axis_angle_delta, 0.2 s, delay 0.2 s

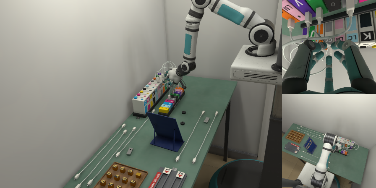R 630 -36 956, 72 -26 -64, 69 37 62, 28, tips 0 -22 147, 21 -7 146, 13 18 147, -13 18 147, -21 -7 146. Base. Camera -80 1467 1775, 46 -75 -48, -87 -48 -10

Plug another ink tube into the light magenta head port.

position: 0.4 -0.2 -0.5; rotation: -0.80 -0.26 0.53 0.4; gripper: 2.8; thumb: 0.0 0.0 0.0; index: 0.0 0.0 0.0; middle: 0.0 0.0 0.0; ring: 0.0 0.0 0.0; little: 0.0 0.0 0.0
base: 0.0 0.0 0.0
